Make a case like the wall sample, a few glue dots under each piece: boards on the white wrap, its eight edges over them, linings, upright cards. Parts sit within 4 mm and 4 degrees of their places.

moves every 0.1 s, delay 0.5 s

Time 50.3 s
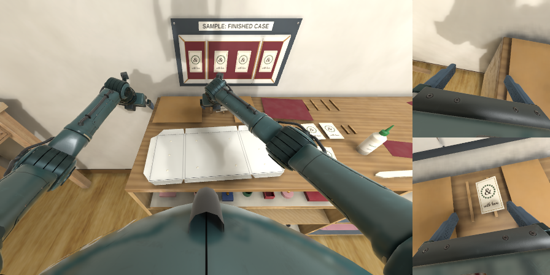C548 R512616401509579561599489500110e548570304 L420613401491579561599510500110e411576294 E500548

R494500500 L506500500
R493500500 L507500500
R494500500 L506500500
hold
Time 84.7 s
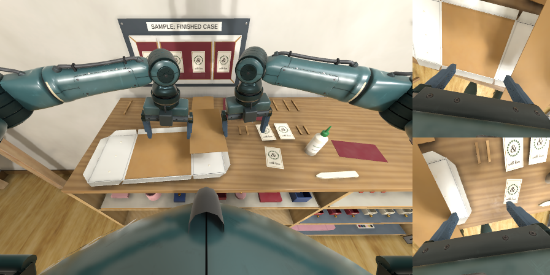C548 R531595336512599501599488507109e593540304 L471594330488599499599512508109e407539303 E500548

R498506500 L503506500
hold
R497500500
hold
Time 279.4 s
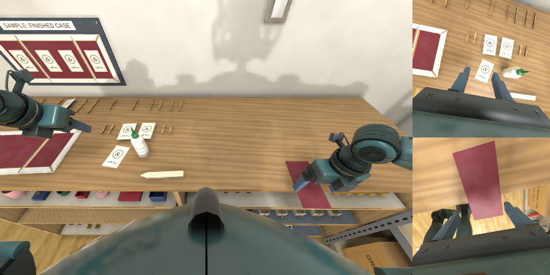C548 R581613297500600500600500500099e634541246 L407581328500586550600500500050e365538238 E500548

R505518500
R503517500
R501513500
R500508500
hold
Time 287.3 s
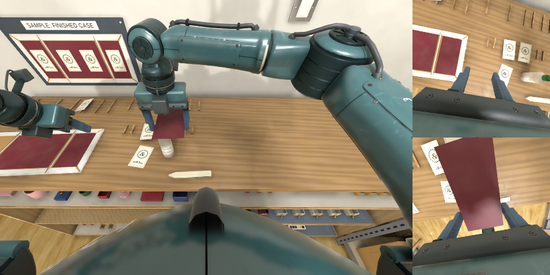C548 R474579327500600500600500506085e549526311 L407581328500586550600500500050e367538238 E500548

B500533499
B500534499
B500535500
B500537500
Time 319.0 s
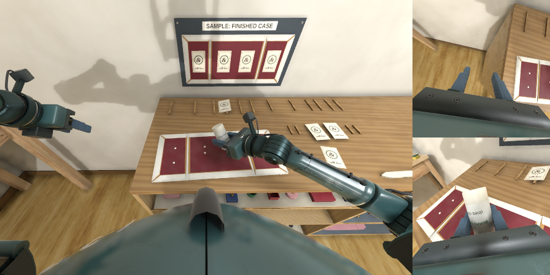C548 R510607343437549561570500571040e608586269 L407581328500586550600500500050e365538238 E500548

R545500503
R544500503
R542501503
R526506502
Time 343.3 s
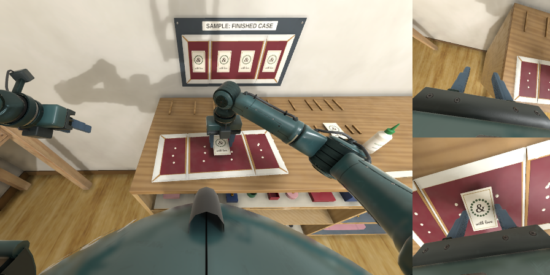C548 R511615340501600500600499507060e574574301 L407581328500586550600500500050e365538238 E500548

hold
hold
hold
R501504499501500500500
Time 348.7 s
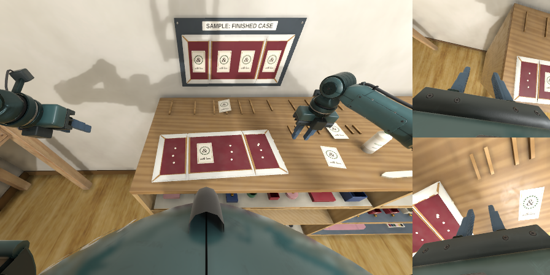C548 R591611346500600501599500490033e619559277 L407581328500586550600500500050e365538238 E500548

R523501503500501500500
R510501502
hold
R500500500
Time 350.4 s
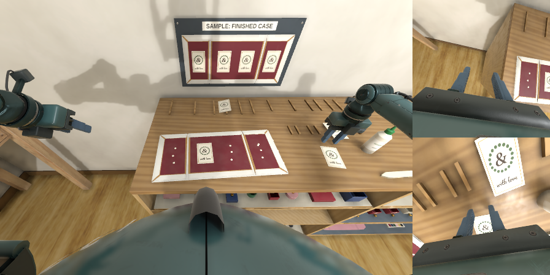C548 R623621349500600499599500485033e620559275 L407581328500586550600500500050e365538238 E500548

R499503484500499500500
R498503478499497500500
R497503472499494500500e515491476
R495503468499492501500
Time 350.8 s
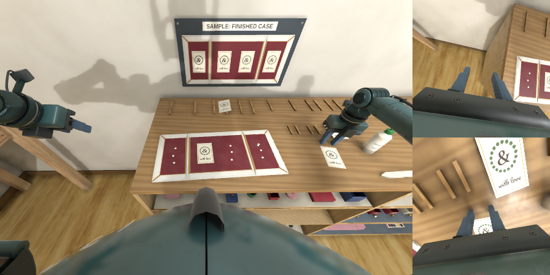C548 R623623349500600500599500485033e620560274 L407581328500586550600500500050e365538238 E500548

R495503464498492501500
R496503464499492500500
R497503468499495500500
R498503471
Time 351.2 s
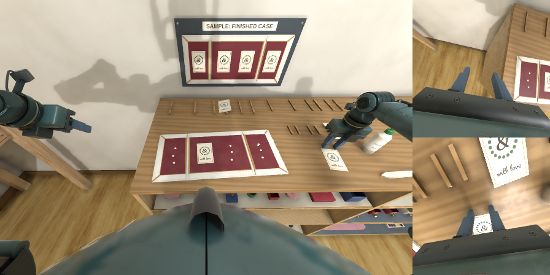C548 R623623343501600501599499489033e624559269 L407581328500586550600500500050e365538238 E500548

R499503478499500501500
R500503485
R500503493
hold
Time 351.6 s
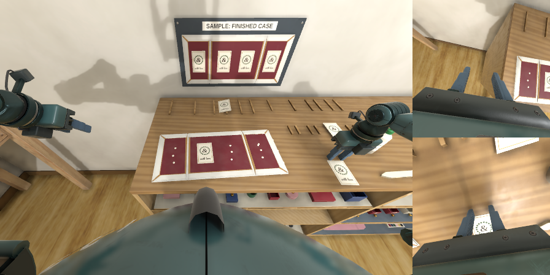C548 R621623329501600501600499501033e630553257 L407581328500586550600500500050e365538238 E500548

R500498499
R500492499500500500540
R500481495500500500500
R500476486
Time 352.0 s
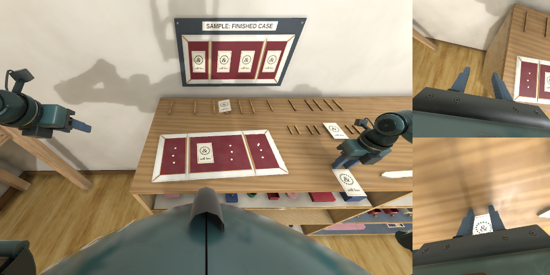C548 R621623321500600501600500501033e633548249 L407581328500586550600500500050e365538238 E500548

R500483473
R500493462
R500498459
R500498463
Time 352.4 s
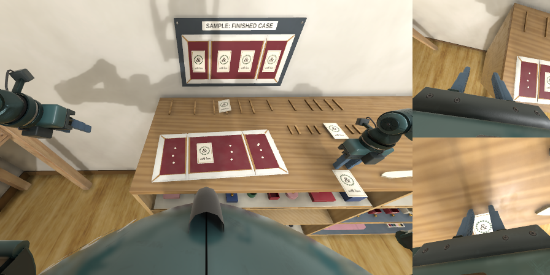C548 R621619320501600500600499501041e633547248 L407581328500586550600500500050e365538238 E500548

R500499473
R499500484
R500501493
R500500498
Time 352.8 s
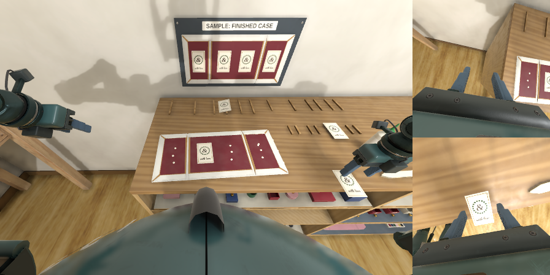C548 R621614306501600500600499501073e635535236 L407581328500586550600500500050e365538238 E500548

hold
hold
hold
R499506500
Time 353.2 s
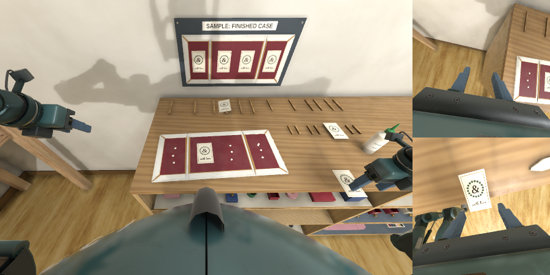C548 R621614298500600500600500501073e634529230 L407581328500586550600500500050e365538238 E500548

R497513500
R497517500
R498518499
R499516499
R500513500
R500508500
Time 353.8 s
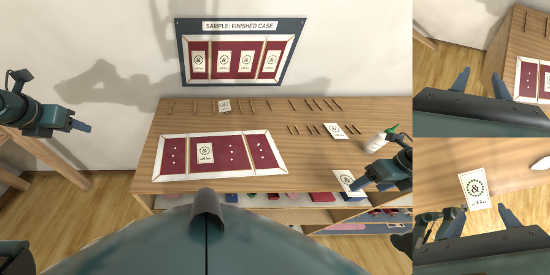C548 R621614297500600500600500501073e634528230 L407581328500586550600500500050e365538238 E500548

hold
hold
R500499500500500500497
hold
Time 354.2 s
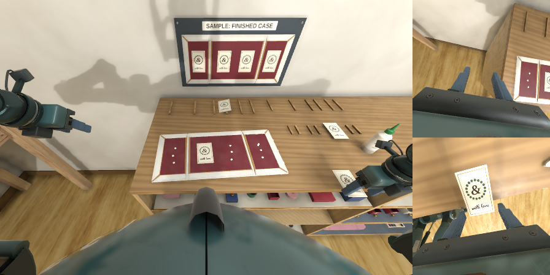C548 R619622297500600500600500501073e635532233 L407581328500586550600500500050e365538238 E500548

hold
R500500500500500500497
hold
R500500500500500500497
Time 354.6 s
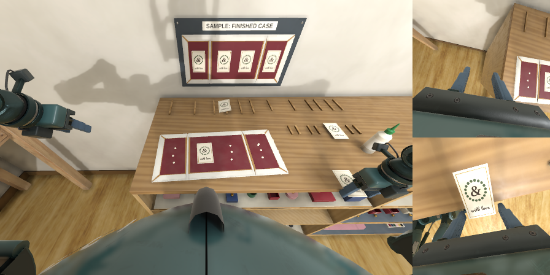C548 R620624297500600500600500501071e635532233 L407581328500586550600500500050e365538238 E500548

hold
R500500500500500500497
hold
R500500500500500500497
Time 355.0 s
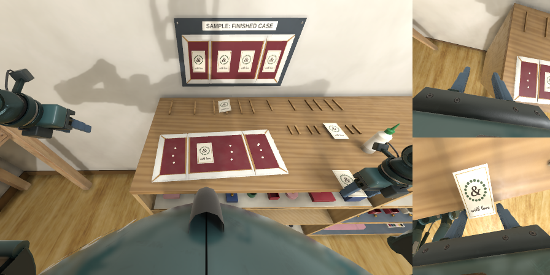C548 R620624297500600500600500501067e635532233 L407581328500586550600500500050e365538238 E500548

hold
hold
hold
hold
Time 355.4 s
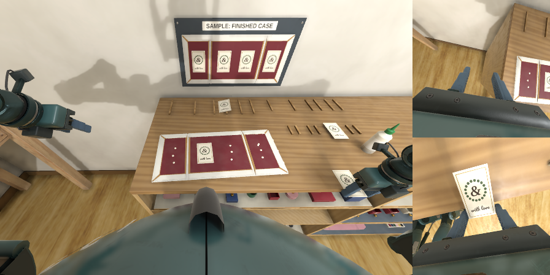C548 R620624297500600500600500501060e635532233 L407581328500586550600500500050e365538238 E500548

R500494500
R499487500
R496477501
R489471503
R474479509
R460491514500499500500
R454499516
R453501516500499501500
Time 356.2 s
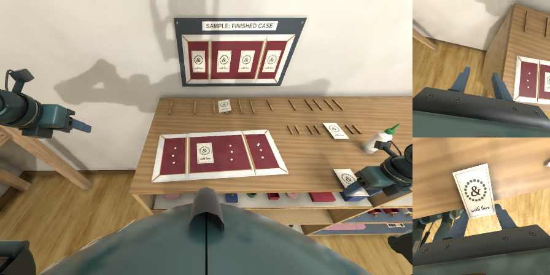C548 R619620297500600500600500501060e634530231 L407581328500586550600500500050e365538238 E500548

R453502516
R452502516500499500500e493534536
R452502516e489532539
R453502516500499500500e485530540
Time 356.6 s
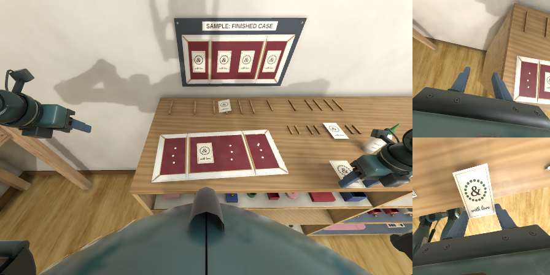C548 R609612301500600500600500502060e635533234 L407581328500586550600500500050e365538238 E500548

R453502516e481529541
R453502516500499501500
R454502515
R454502516500499500500
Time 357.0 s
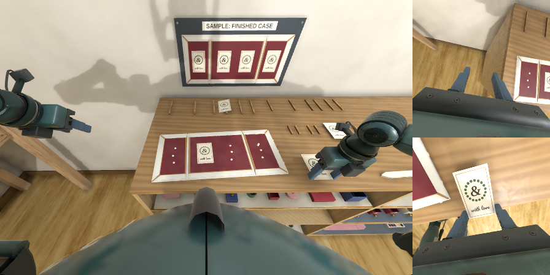C548 R588613308500600500600500503060e633547248 L407581328500586550600500500050e365538238 E500548

R453501516
R453501516500499500500
R453501516
R454502515500499500500
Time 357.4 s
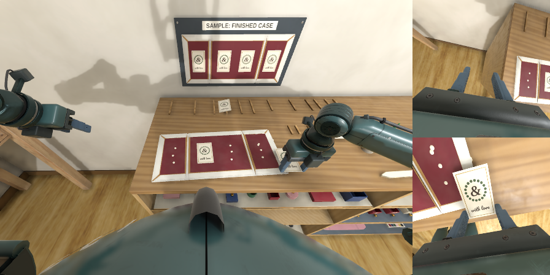C548 R568613315500600500600500504060e625559266 L407581328500586550600500500050e365538238 E500548

R457502515
R463501513500499500500
R473501509
R483500505
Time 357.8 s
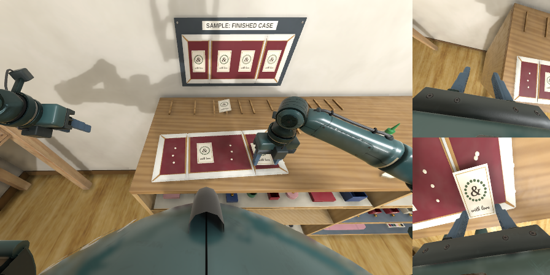C548 R547614321500600500600500505060e611568282 L407581328500586550600500500050e365538238 E500548

R492500503
hold
hold
hold
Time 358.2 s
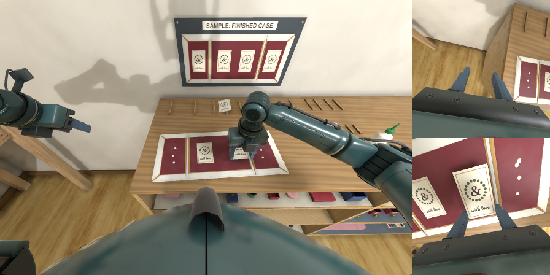C548 R529615328501600500600499506060e595572294 L407581328500586550600500500050e365538238 E500548

hold
R501505500500499501500
R502509501500498500500
R502511501
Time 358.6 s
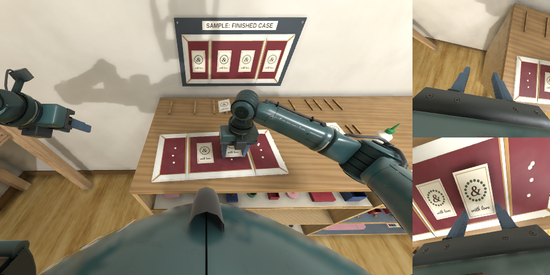C548 R524615329501600500600499506060e590572296 L407581328500586550600500500050e365538238 E500548

R501511501
R500511500
R500509500e501500499
hold
hold
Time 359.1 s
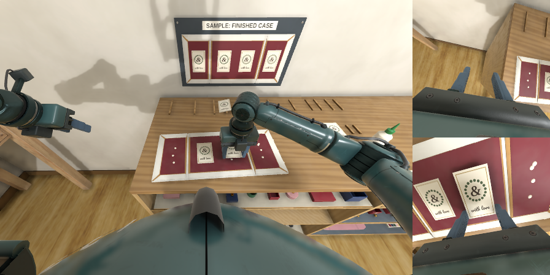C548 R525617329500600500600500508060e591573295 L407581328500586550600500500050e365538238 E500548

hold
hold
R501500501
R501499501500500501509
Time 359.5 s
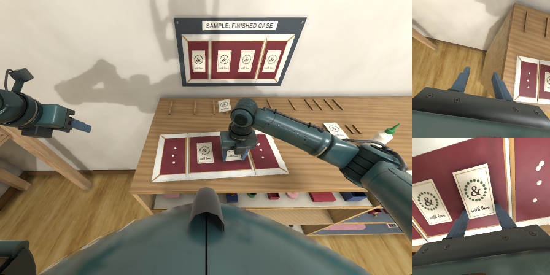C548 R525621329500600500600500508060e591574295 L407581328500586550600500500050e365538238 E500548

hold
hold
hold
hold
hold
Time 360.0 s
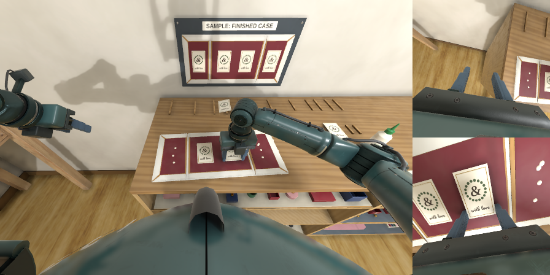C548 R525621330500600500600500508064e591574295 L407581328500586550600500500050e365538238 E500548

R500499500
R500493500
R499484500
R500473499
R500465499e501481509
R500469500e503476510
R500480500e502483507
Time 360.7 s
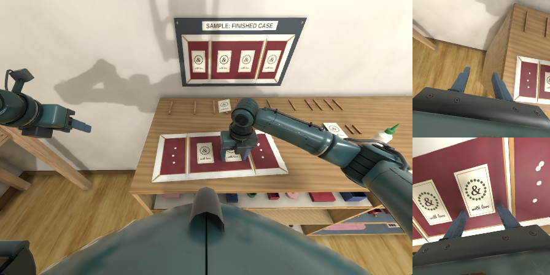C548 R525621330500600500600500508069e591574295 L407581328500586550600500500050e365538238 E500548

R500490500
hold
hold
hold
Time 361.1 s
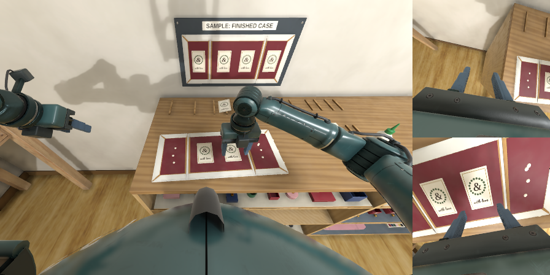C548 R525609330500600500600500508069e592566298 L407581328500586550600500500050e365538238 E500548

R507501502500500500504
R516501505501500500500
R529501510503500500500
R540502514504501500500
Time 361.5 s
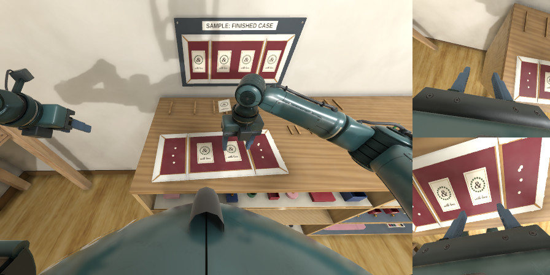C548 R525605330500600500600500508069e592564299 L407581328500586550600500500050e365538238 E500548

R547503516504501500500
R551503517504501500500
R551502517505501500500
R551502517505501500500
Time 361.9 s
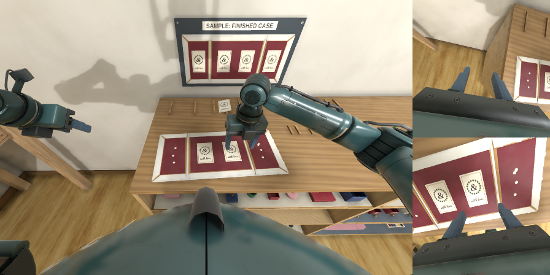C548 R532605332500600502600500508073e597564296 L407581328500586550600500500050e365538238 E500548

R551503517505501500500
R551503517505501500500e520490479
R550502517505500500500e517489482
R550502518505500500500
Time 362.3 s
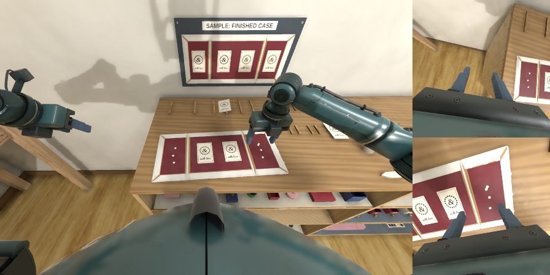C548 R553606339500600508600500507073e610561286 L407581328500586550600500500050e365538238 E500548

R550502517504501500500
R551502517504501500500
R551502517505501500500
R551502517505501500500
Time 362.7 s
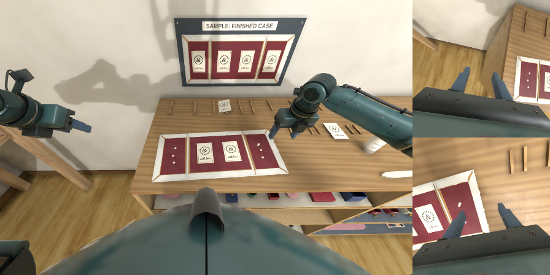C548 R575608347499599515600500506073e619558277 L407581328500586550600500500050e365538238 E500548

R550502517505501500500
R551502517505501499500
R551502517505501499500
R550502517505501500500
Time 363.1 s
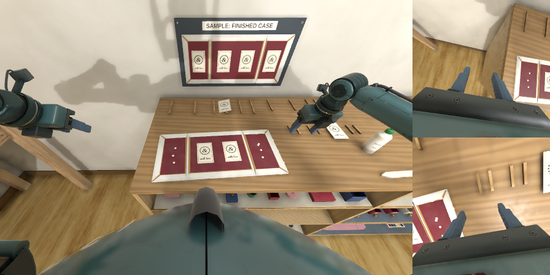C548 R597609354499598521600500505073e623556272 L407581328500586550600500500050e365538238 E500548

R548502517505501500500
R544502516504501499500
R532501511503501499500
R520500508
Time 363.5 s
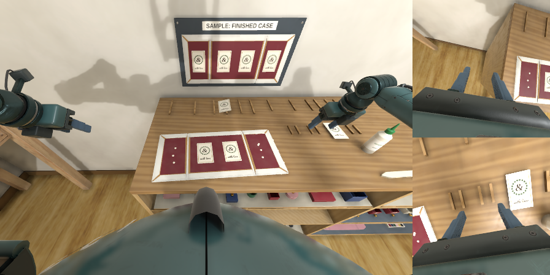C548 R619610362499596528600500504073e623556271 L407581328500586550600500500050e365538238 E500548

R510500504501500500500
hold
hold
hold
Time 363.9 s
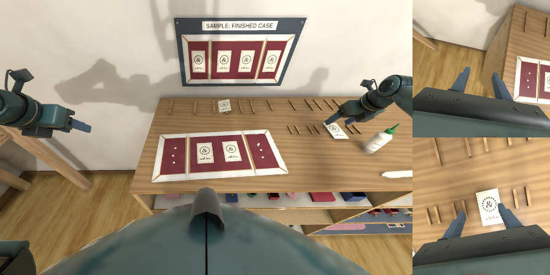C548 R636611367499595532600500503073e621556275 L407581328500586550600500500050e365538238 E500548

hold
R499506501e500498500
R499513501
R500517500
R499519499
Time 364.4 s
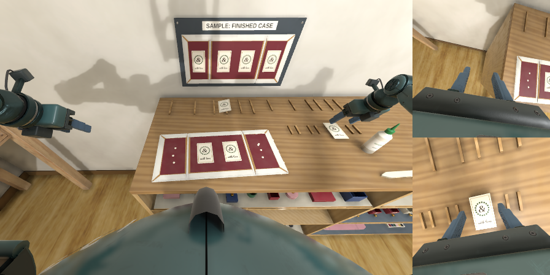C548 R640611369499594534600500503073e619556278 L407581328500586550600500500050e365538238 E500548

R500516500
R500513500
R500507501
hold
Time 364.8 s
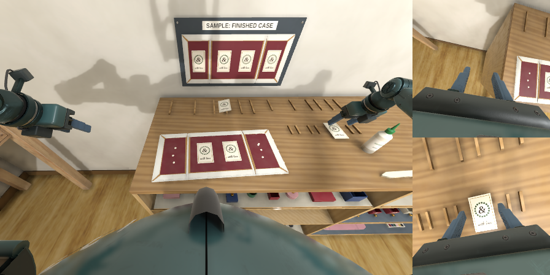C548 R640616369499594534600500503073e619556279 L407581328500586550600500500050e365538238 E500548

R500500500
R500500500500500500497
hold
R500500500500500500497
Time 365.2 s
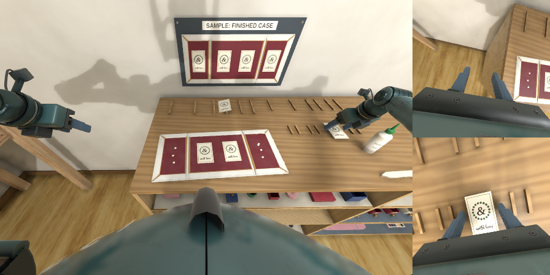C548 R640621369499594534600500503073e617558279 L407581328500586550600500500050e365538238 E500548

hold
R500500500500500500497
hold
R500500500500500500497
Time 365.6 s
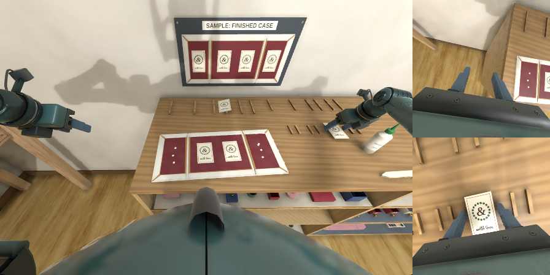C548 R640621369499594534600500503070e617559280 L407581328500586550600500500050e365538238 E500548

hold
R500500500500500500497
hold
hold
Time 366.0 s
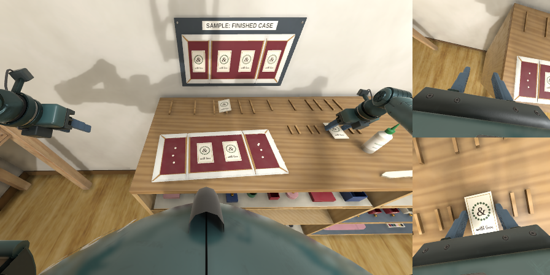C548 R640621369499594534600500503063e617559280 L407581328500586550600500500050e365538238 E500548

hold
R500494500
R498488499
R492479497
R484475495
R471483492500499500500
R458495488
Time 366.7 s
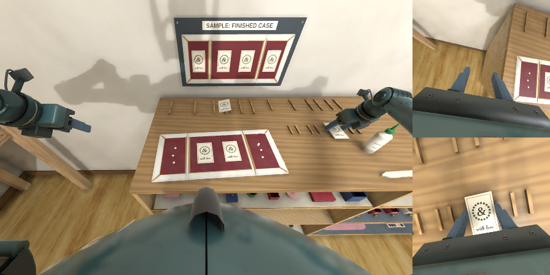C548 R640621369499594534600500503060e617558279 L407581328500586550600500500050e365538238 E500548

R452502486
R452502486
R452503486500499501500
R451503486
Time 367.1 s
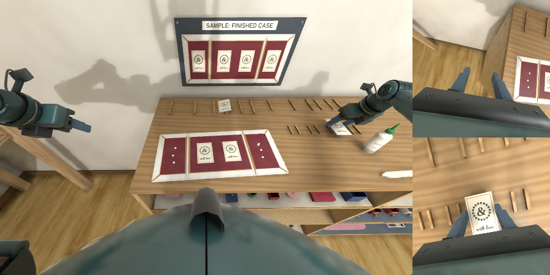C548 R635612367499594534600500503060e622556274 L407581328500586550600500500050e365538238 E500548

R452503486499499500500e500499500
R452503486499499500500
R452502487
R452503486500499501500
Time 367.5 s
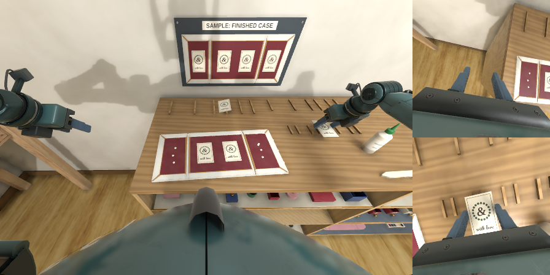C548 R618612362500594534600499503060e625556269 L407581328500586550600500500050e365538238 E500548

R452502486
R452502487499499500500
R453502487499499500500
R453502487
